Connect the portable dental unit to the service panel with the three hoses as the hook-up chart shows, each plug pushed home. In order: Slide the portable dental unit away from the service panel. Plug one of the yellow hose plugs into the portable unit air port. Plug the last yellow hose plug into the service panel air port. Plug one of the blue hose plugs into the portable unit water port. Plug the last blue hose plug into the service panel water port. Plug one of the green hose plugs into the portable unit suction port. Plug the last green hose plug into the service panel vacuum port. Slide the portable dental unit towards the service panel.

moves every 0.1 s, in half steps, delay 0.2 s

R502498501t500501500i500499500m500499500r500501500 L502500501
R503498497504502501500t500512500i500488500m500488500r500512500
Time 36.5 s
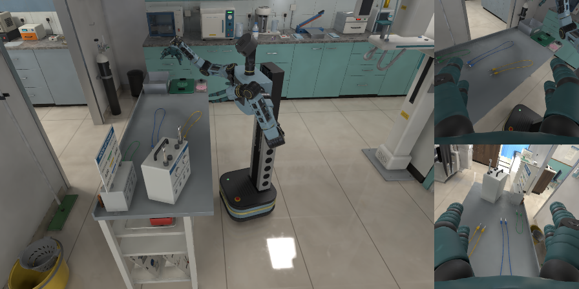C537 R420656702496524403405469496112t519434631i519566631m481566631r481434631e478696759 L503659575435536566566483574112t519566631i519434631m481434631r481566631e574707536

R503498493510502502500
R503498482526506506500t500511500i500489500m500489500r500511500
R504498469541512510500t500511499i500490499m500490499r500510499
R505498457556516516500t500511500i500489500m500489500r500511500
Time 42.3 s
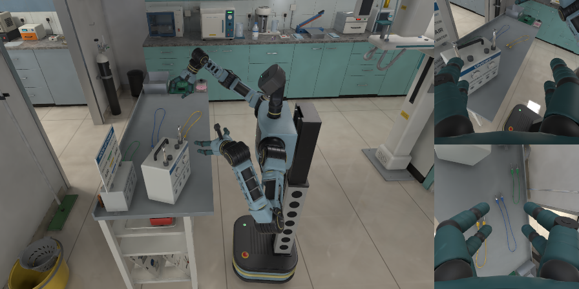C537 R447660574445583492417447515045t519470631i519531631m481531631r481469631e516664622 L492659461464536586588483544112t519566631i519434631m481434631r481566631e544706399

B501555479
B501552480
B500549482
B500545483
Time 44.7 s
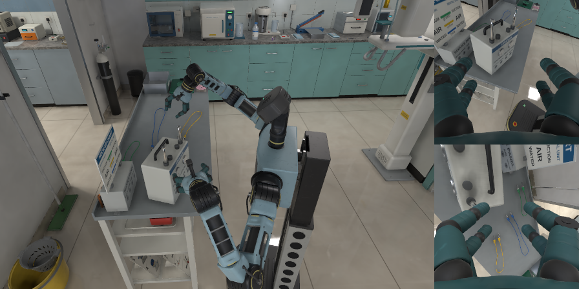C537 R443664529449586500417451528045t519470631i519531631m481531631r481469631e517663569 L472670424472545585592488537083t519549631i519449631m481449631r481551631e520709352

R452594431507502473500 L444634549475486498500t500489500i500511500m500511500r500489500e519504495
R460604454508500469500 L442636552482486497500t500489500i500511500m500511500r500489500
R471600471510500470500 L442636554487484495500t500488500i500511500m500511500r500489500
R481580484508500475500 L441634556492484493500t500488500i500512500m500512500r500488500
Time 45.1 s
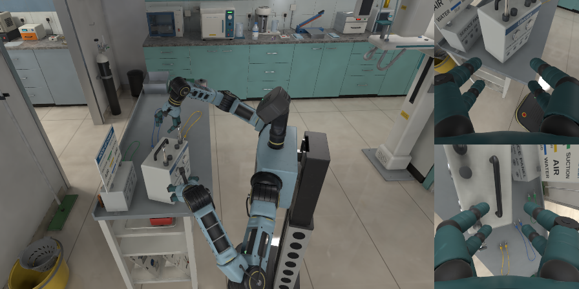C537 R435676517461592503412462528045t519470631i519531631m481531631r481469631e510663559 L463690431467557576590493544060t519537631i519461631m481461631r481539631e522711352

R488558491505500483500 L443630557497484490500t500487500i500512500m500512500r500488500
R495532496 L447618556501486487500t500488500i500513500m500513500r500487500
R500514500501500496500 L453606552502484486500t500494500i500512500m500512500r500488500e459474505
L451602553504484480500t500496500i500506500m500506500r500494500e444522531
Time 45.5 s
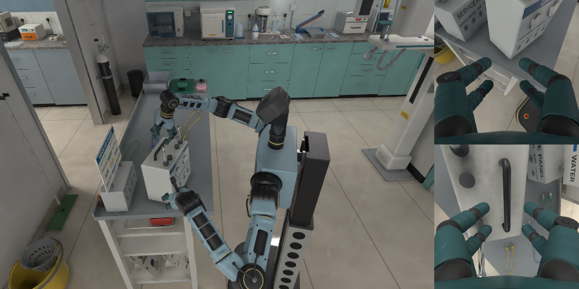C537 R431690514475597507407474526045t519470631i519531631m481531631r481469631e504667549 L452714441465562570585489552028t519520632i519476632m481476632r481524632e521706351

L443604561505482472500t500498499i500503499m500503499r500497499e432574563
L435606575509482456500t500494498i500507497m500507497r500493497e416598596
L432604585511484440500t500499500i500502500m500502500r500498500e410596617
L432590583516488427500e411576626
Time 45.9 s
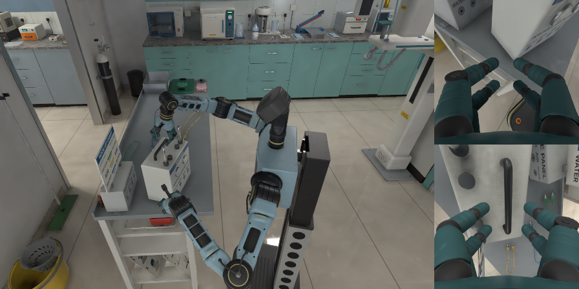C537 R431690514475597507407474526045t519470631i519531631m481531631r481469631e504667549 L442732450468565569577475559016t519515631i519483631m481483631r481517631e511714358

L438574574519492419500i500499501m500499501r500501501e417552626
L448558561524494415500
L457546547525496415500
L468538537526496420500
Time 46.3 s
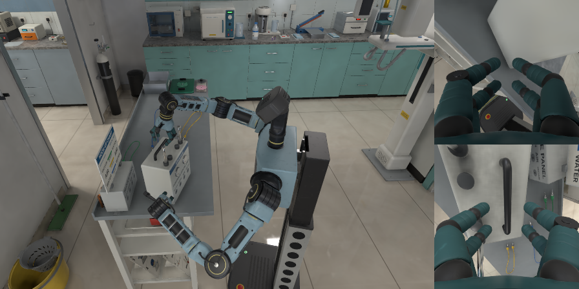C537 R431690514475597507407474526045t519470631i519531631m481531631r481469631e504667549 L431746462494566575554439558015t519515631i519484631m481484631r481516631e497724378

L475532529523498427500
L483524521519498443500
L491516516512500460500
hold
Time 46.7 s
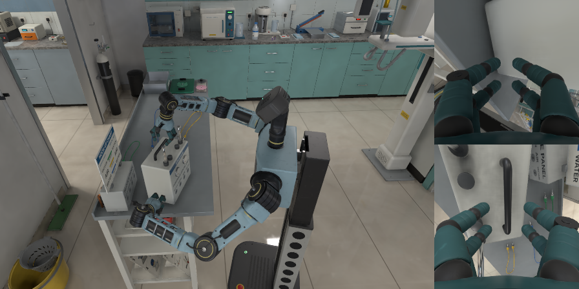C537 R431690514475597507407474526045t519470631i519531631m481531631r481469631e504667549 L427751467517553583525416549015t519515631i519484631m481484631r481516631e490725391

L500502504502500490500
L502500501
hold
hold
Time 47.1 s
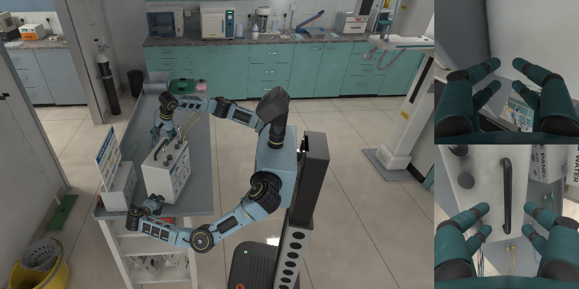C537 R431690514475597507407474526045t519470631i519531631m481531631r481469631e504667549 L426752468524547585513412545015t519515631i519484631m481484631r481516631e486723398

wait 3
L504496500
hold
hold
L504498501
hold
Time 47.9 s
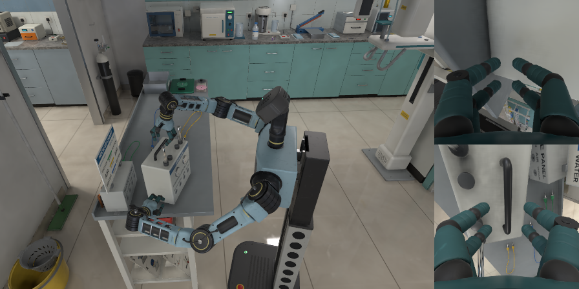C537 R431690514475597507407474526045t519470631i519531631m481531631r481469631e504667549 L426753468524547585513412545015t519515631i519484631m481484631r481516631e486723398

hold
R501506503 L505498504
R497516501 L505498509
R494528504 L505500515
R491538505 L505500519
R489544506 L506500522
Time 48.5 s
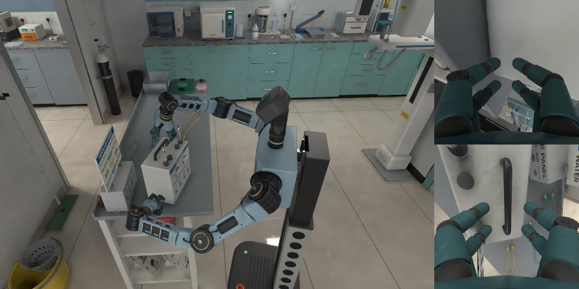C537 R431692514475597507407474526045t519470631i519531631m481531631r481469631e504668549 L427753469524547585513412545015t519515631i519484631m481484631r481516631e486723398

R489546506 L506498522
R491542505 L507498520
R493534506 L506498517
R496524505 L504498512
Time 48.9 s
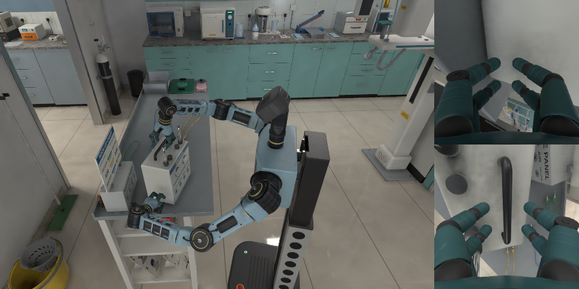C537 R429698514475597507407474526045t519470631i519531631m481531631r481469631e504671550 L427753472524547585513412545015t519515631i519484631m481484631r481516631e486723399

R499516504 L503498508
hold
hold
L504498501
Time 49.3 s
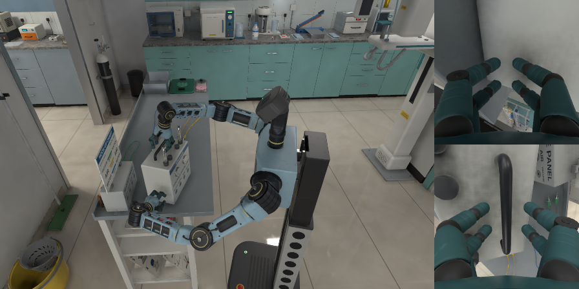C537 R427703515475597507407474526045t519470631i519531631m481531631r481469631e503673550 L427753474524547585513412545015t519515631i519484631m481484631r481516631e486724401

Rt500505500i500494500m500494500r500506500
hold
Rt500505500
Rt500505500i500494500m500494500r500506500
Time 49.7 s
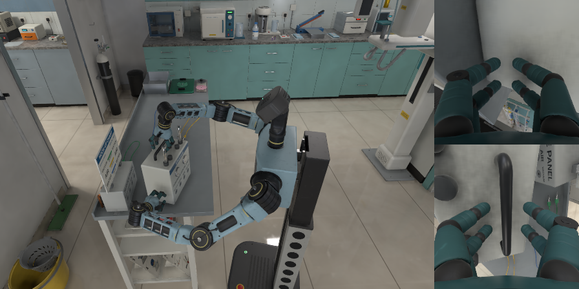C537 R427704515475597507407474526040t519472631i519528631m481528631r481472631e503673550 L427753475524547585513412545015t519515631i519484631m481484631r481516631e486724401

Rt500505500i500494500m500494500r500506500
Rt500505500i500494500m500494500r500506500
Rt500505500i500494500m500494500r500506500
Rt500505500i500494500m500494500r500506500
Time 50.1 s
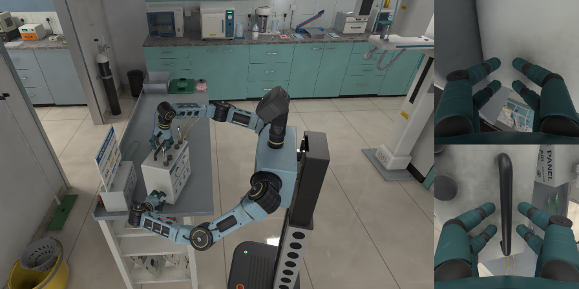C537 R427704515475597507407474526027t519478631i519522631m481522631r481478631e503673550 L427753475524547585513412545015t519515631i519484631m481484631r481516631e486724401

Rt500505500i500494500m500494500r500506500
Rt500505500i500494500m500494500r500506500
Rt500505500i500494500m500494500r500506500
Rt500505500i500494500m500494500r500506500
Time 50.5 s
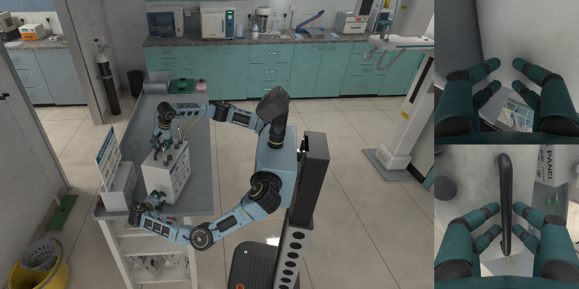C537 R427704515475597507407474526013t519485631i519514631m481514631r481486631e503673550 L427753475524547585513412545015t519515631i519484631m481484631r481516631e486724401

Rt500505500i500494500m500494500r500506500
Rt500501500i500498499m500497499r500503499
Rt500512494i500481490m500481490r500520490
Rt500523486i500466476m500466476r500534476
Rt500529480i500458465m500458465r500542464
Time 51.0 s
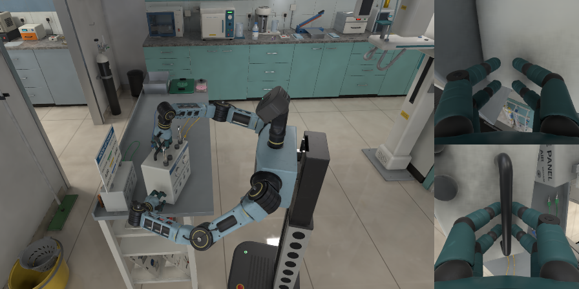C537 R427704515475597507407474526006t519489632i519510632m481510632r481489632e503673550 L427753475524547585513412545015t519515631i519484631m481484631r481516631e486724401

Rt500527482i500461467r500541466
Ri500463469m500462468r500539467
Rt500524485i500466472m500466471r500537469
hold
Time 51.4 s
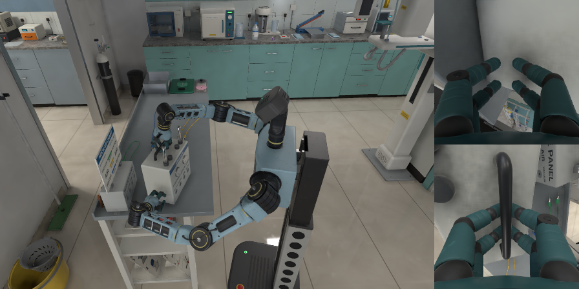C537 R427705515476597507407475526000t519494628i519503628m481504629r481494629e503674551 L427753475524547585512412545015t519515631i519484631m481484631r481516631e486724400

Rt500524484i500466470m500465469
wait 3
L509494499
hold
hold
L509496499
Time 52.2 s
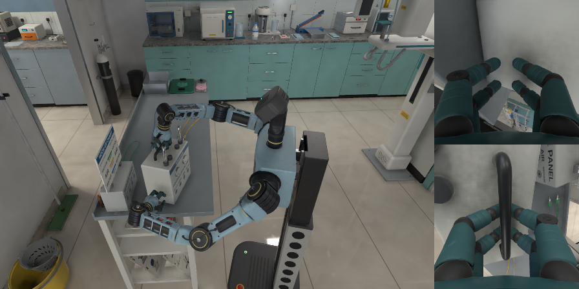C537 R427705515475597507407474526000t519494628i519503628m481504629r481494629e503674551 L427753475524547585513412545015t519515631i519484631m481484631r481516631e486724400

hold
hold
hold
R509482499 L507496503
R509478499 L508496507
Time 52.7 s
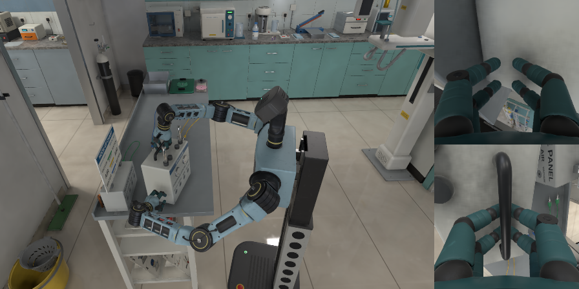C537 R427705515475597507407474526000t519494628i519503628m481504629r481494629e503674551 L427753475524547585513412545015t519515631i519484631m481484631r481516631e487724400

R507476499 L510496513
R507472499 L511496515
R507468499 L512496513
L511496511
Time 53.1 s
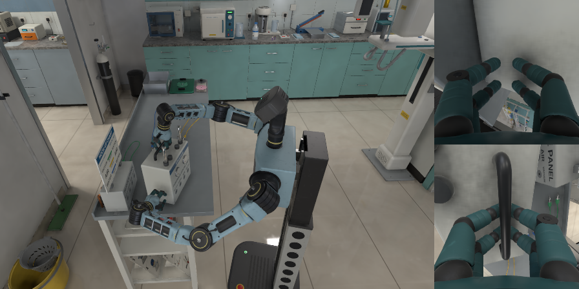C537 R427705515476597507407475526000t519493628i519503628m481504629r481494630e503674551 L428753477524547585513412545015t519515631i519484631m481484631r481516631e487724400

R509466499 Lt500501500
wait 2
R512468498 L510498508t500503501r500502501
R515470500 L511498511
R519470501 L514498514t500504501r500503501
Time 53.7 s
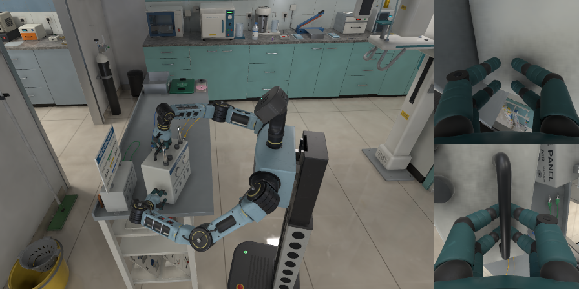C537 R426705515476597507407475526000t519493629i519503628m481503629r481493630e503674551 L428752477524547585512411545013t519514630i519484631m481484631r481514630e487725400

R523470503 L514500519r500503502
R524470505 L516500519t500505502r500504502
R523470507 L517500522r500505502
R525470512 L519500527t501506503
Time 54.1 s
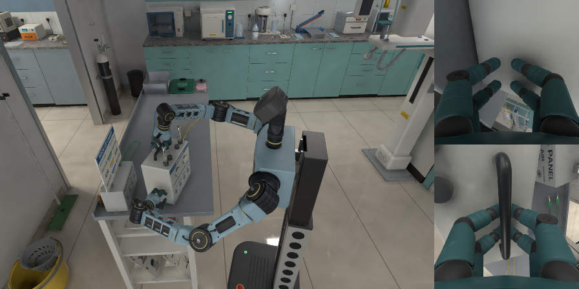C537 R427705515475597507407474526000t519493628i519504628m481504629r481494630e504674552 L428752477524546585512411545013t518513630i519484631m481484631r481513630e487725400

R526470517 L521498532t501507503r500506503
R528472522 L524500538497500501500r500507503
R529472529 L526500543t501508503r500508503
R530472532 L529500546t501509503r500510504
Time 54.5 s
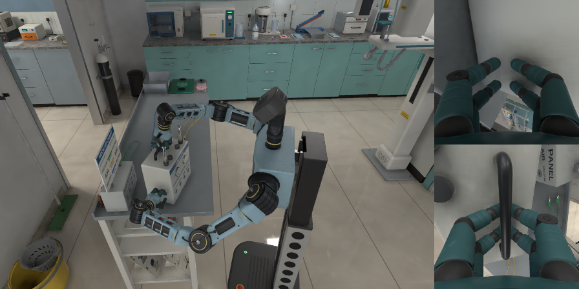C537 R427705516475597508407474526000t519494628i519504629m481504629r481494630e504674554 L428752478524546586512411544012t518513630i519484631m481484631r481512630e487725400

R533472537 L532502549t501510504r500511504
R533472541 L534502555t500511504r500513505
R534474544 L538502556t500512504r500515505
R534474548 L540502561t500513505r500516506
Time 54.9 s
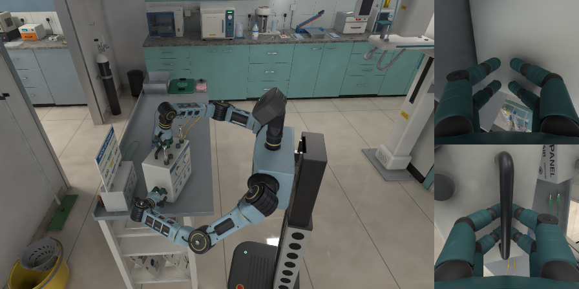C537 R428705518475597508407474526000t519494628i519504629m481504629r481494630e506674557 L428752480523546586512411544011t519512629i519484631m481484631r481510629e487725401

R536474551 L541504564t500514505r500518506
R535474553 L543502565t499515505r500519506
R533474546 L539500559t499516505r500521507
R532472532 L536498549t499516505r500523507
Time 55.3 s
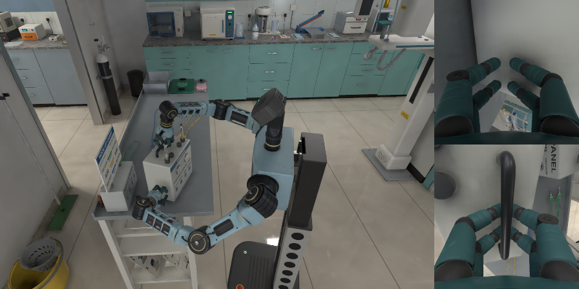C537 R429705522476597508407474526000t519495628i519505629m481503629r481494630e507675561 L429752484523546586511411545011t519511630i519484631m481484631r481509628e487726403

R530474527 L533498546t499516504r500524507
R529474531 L534498550t499517504r500526506
R531474536 L536496555t499517504r500527506
R531474541 L538496561r500528506
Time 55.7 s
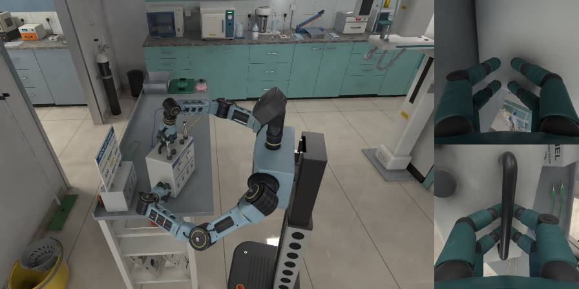C537 R432705528476597508407474527000t519495628i519505629m481503628r481494630e510675564 L431753489523546585512411545013t519513631i519484631m481484631r481509629e488727404

R533472541i500464469m500467471r500537468 L539496563t499518504r500530506
R532472532 L540496561t499519504r500531507
R531472525 L538496556t500520504r500534507
R530472523 L536496555t500520504r500536507
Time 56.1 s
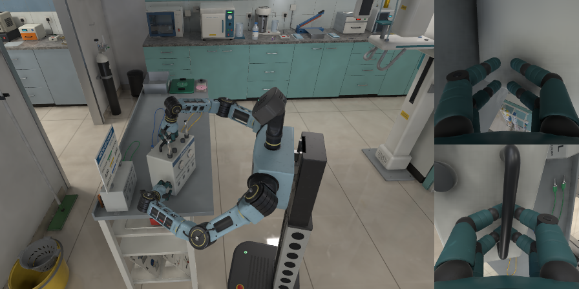C537 R434705534476597508407475527000t519497627i519505629m481502628r481494630e513676569 L433753494524547585512412546012t518512630i519484631m481484631r481508628e487727407

R529472525 L536494555t500520504r500537507
R529472525t500520486 L536494555r500538506
R528472526 L537494558t501519504r500539506
R530472527i500462467 L537494558r500540506
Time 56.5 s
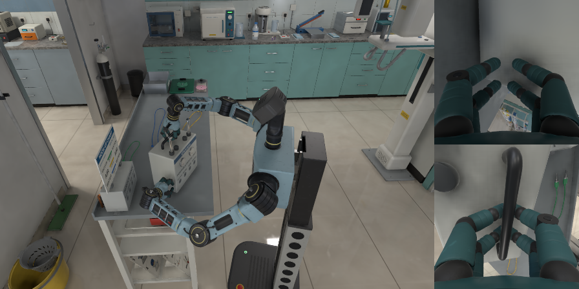C537 R435705538476597508407475527000t519497627i519506630m481502628r481494630e515676571 L434753498524547585512412545015t518515631i519484631m481484631r481509629e487727409

R529472529t500501500i500488494m500492496r500511495 L538494561t501519504
R529472529t500512494i500472482m500477485r500527483 L540494561r500541505
R531474530t500521486i500461466m500465470r500539467 L539496563r500542505
R531476530t500522485m500464468 L539496563
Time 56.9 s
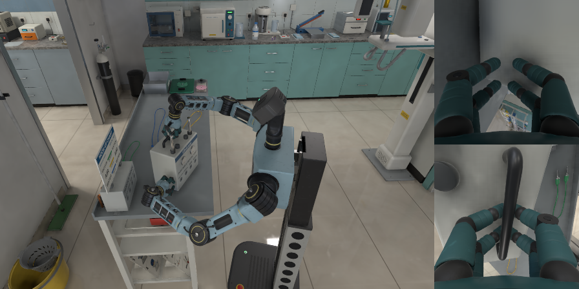C537 R436705541476597508407475527000t519496627i519506630m481502628r481494630e516677573 L435753501524547585512412545015t518515631i519484631m481484631r481509629e487727410

R531474530 L539496563r500543505
R529474529 L539496563r500542504
R527474528m500465469 L540496561r500542504
R528474526 L538496561
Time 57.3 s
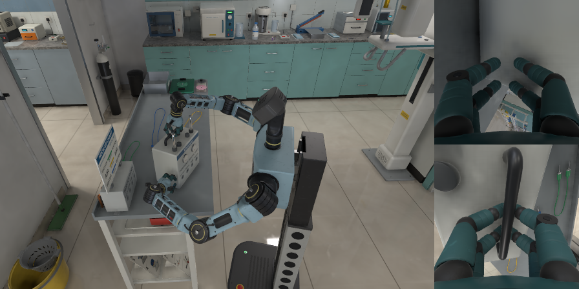C537 R438705546476597508407475527000t519497628i519506631m481502629r481494630e519677577 L437753506524547585512412545017t519517631i519484631m481484631r481512629e487727413

R529474525 L539496559t500516503e504502543
R529474525 L538496561t500515503
R528474526 L540496561
R528476526 L540496561t500514503
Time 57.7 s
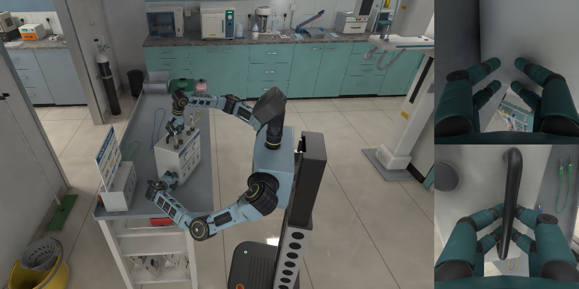C537 R439705550476597507407475527000t519497628i519506631m481502629r481494630e521677578 L438753509524546585512411545018t519518632i519484631m481484631r481514630e488727415

R529476529 L541496564
R529476529 L539496563t500513503
R528476526 L540496561
R527476524 L539496559t499512503r500539504
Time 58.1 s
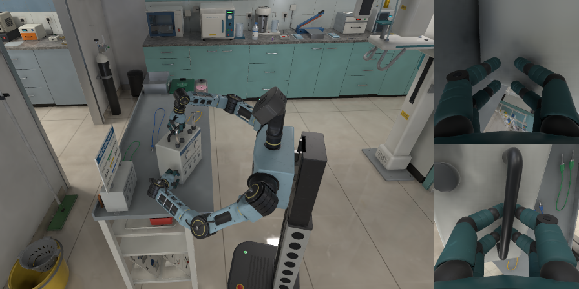C537 R441705554476597507407475527000t519497628i519506631m481502629r481494630e524678581 L440753514524546585512411545017t519518632i519484631m481484631r481514629e488728418

R526476521 L538496556
R526476517 L535496553t499512503
R524476514 L534496548t500511503
Lr500538504
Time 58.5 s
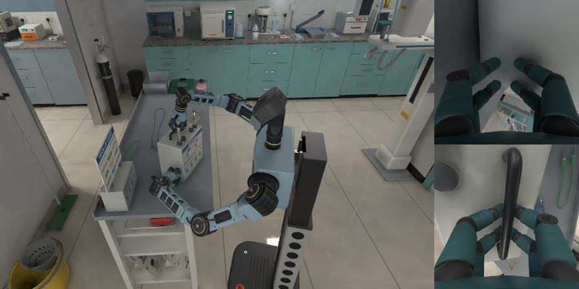C537 R442705557476597508407475526000t519497628i519506631m481502629r481494630e525678582 L441753517524546585512411545017t519517632i519484631m481484631r481514629e488728420

Lt500511503
hold
R519476501 Lt500510503
L528496533
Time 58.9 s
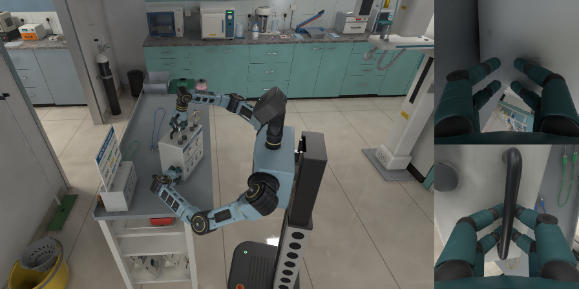C537 R443705559476597507407475526000t519497628i519506631m481502629r481495630e526678583 L442753519524546585512411545017t518517632i519484631m481484631r481514629e488727421

Lr500537504
R516478498 L525496529t501509503
R513482499 L523496524
R512488498 L521496517t501509502
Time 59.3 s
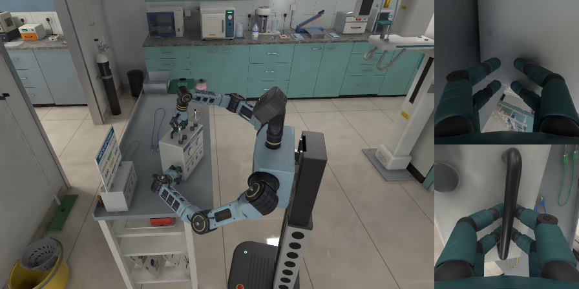C537 R443705560476597507407475526000t519497628i519506631m481503629r481495630e526678583 L443753520524546585512411545017t518517632i519484631m481484631r481514629e488728421

R511492500 L521496513r500536505
R511494500 L520496510t501508501
L522494511t500506501r500534504
Rt500508496i500478486m500482489r500520487 Lt500503501
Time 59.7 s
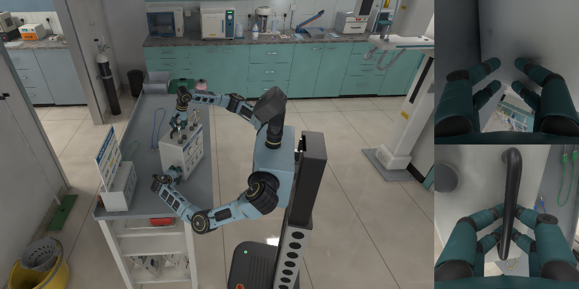C537 R442706561476597507407475527000t519497627i519506631m481503629r481495630e526678583 L442753520524547585512412545018t519519632i519484631m481484631r481516630e488728421

Rt500495503i500502500m500505502r500497501 Lt500501500r500531503
Rt500482503i500514500m500517502r500485501 Lt499500500
Rt500481503i500517500m500518501r500483501 Lt500499500r500531504
Ri500515498m500516500 Lt500498499r500530504
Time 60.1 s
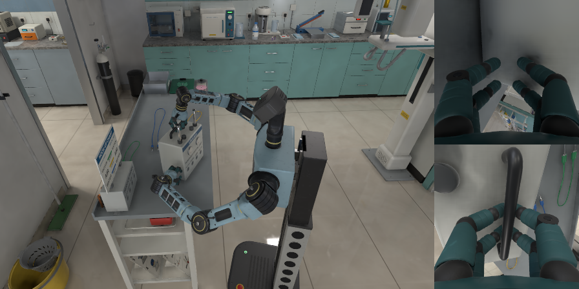C537 R442706561475597507407474526000t519496628i519508631m481505630r481494630e526678582 L442754519524547585512412545021t519521633i519484631m481484631r481517631e488728421

Ri500511498m500509500 Lt500496499
Ri500503499m500503500 Lt500495499
Ri500498500 Lt500496499
R509494504i500496501 L514496514r500530503
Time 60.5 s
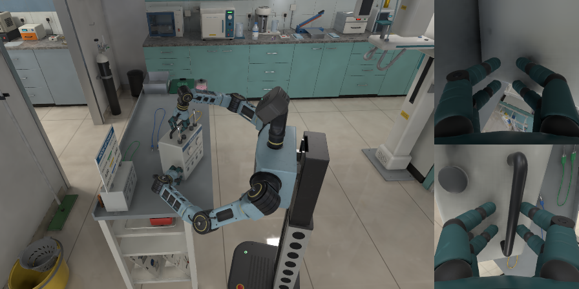C537 R444705560475597507407474526033t519478631i519527630m481523631r481478631e525678582 L443753519524547585513412545018t519519632i519484631m481484631r481517631e488727421

R512482503 L513496510r500529503
R514468502 L512496503
R517454500 L509496493
R518448499 L507494488
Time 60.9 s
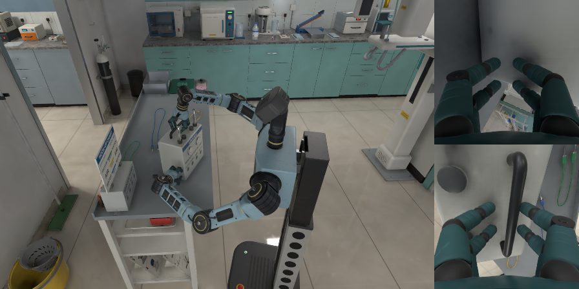C537 R444703560475597507407474526030t519478631i519524631m481523631r481477631e525678582 L443753519524547585513412545015t519516631i519484631m481484631r481517632e488727421

R518450499 L505494487r500525503
R513462499 L502494490r500521502
Lr500515501
R504490500 Lr500510500
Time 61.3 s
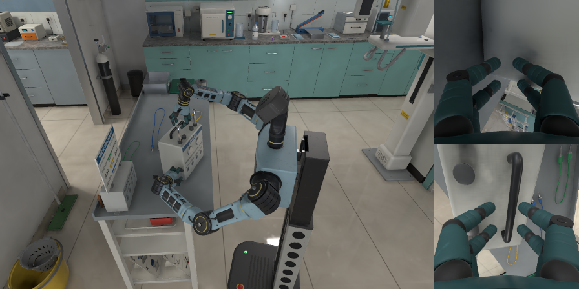C537 R446696560475597507407474526030t519478631i519523631m481523631r481477631e525674581 L444753516524547585513412545015t519516631i519484631m481484631r481527634e488728419

Lr500506500
Lr500502500
Lr500499500
Lr500496499
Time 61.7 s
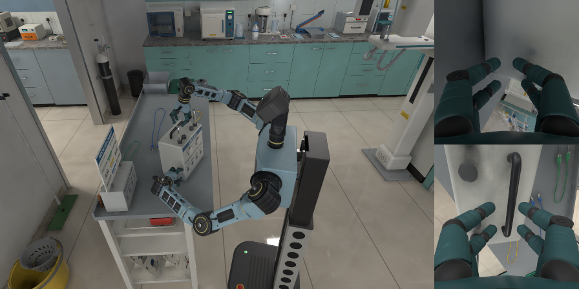C537 R447694560475597507407474526030t519478631i519523631m481523631r481477631e525674581 L443753516524547585513412545015t519516631i519484631m481484631r481530635e488728419

Lr500494499
R501498496 Lr500492498
Lr500490498
Lr500491498
R501498496
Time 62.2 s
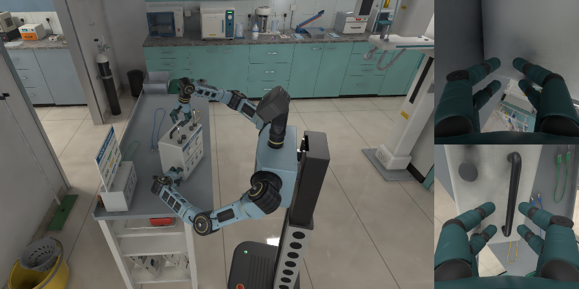C537 R447694560475597507407474526030t519478631i519523631m481523631r481477631e525674581 L444753517524547585513412545015t519516631i519484631m481484631r481525634e488728419

R501498496 Lr500496499
hold
hold
R503488497t499502500i500496499m500497499r500504499 L500498489t500505500i500495500m500495500r500504500
R505476498499506502500t499507498i500488497m500489497r500512496 L497494480499498504500
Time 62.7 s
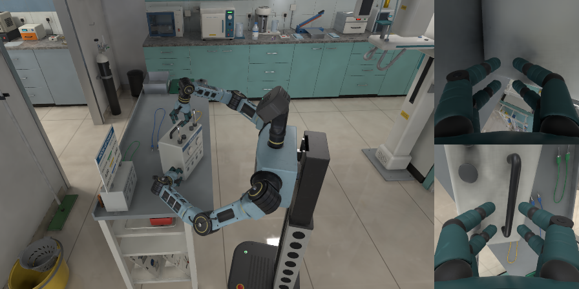C537 R447694559475597507407474526030t519478631i519523631m481523631r481477631e525674581 L443753516524547585513412545015t519516631i519484631m481484631r481516632e488728419

R498462506498520506500t500503499i500495499m500495499r500505499e499476493 L494478472492496510500
R488456514496538511500t500508498i500489497m500488497r500512497e497472490 L496460468482492519500
R477452530493558519500t500497502i500504502m500504502r500495502 L497442469470488531500
R472454543490572524500i500505502m500505502 L497436469461484545500
